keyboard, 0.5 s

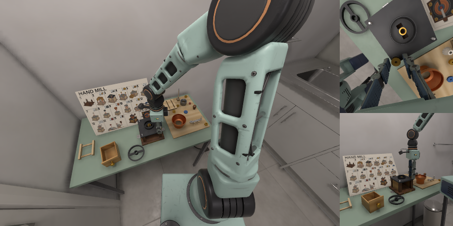R -61 570 362, 0 100 1, -4 -1 100, 36. Base. Camera 690, 0 77 64, 100 0 0

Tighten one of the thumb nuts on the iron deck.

> d1 s2 q60
